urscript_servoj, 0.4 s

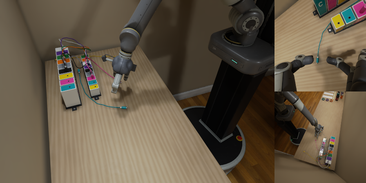R joints 31 41 12 107 12 16 86, 655 -168 105, 38 6 -92, -56 -78 -28, 37, tips 0 -31 158, 30 124 158, 0 29 160, -30 122 159. Torso joints 835. Base. Camera 929 532 813, -35 -62 -70, -87 50 0
servoj([0.5354, 0.7132, 0.2129, 1.8730, 0.2162, 0.2792, 1.5019])
rq_move(193)
set_thumb([0.000, -0.031, 0.158])
set_index([0.030, 0.124, 0.158])
set_middle([0.000, 0.029, 0.160])
set_ring([-0.030, 0.122, 0.159])
set_torso([0.835])
set_base([0.000, 0.000, 0.0000])

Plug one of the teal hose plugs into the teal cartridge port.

servoj([0.2427, 0.8208, -0.0430, 1.6392, 0.0044, 0.7193, 1.5863])
set_index([0.030, 0.125, 0.157])
set_ring([-0.030, 0.125, 0.156])
set_base([0.000, 0.000, 0.0001])
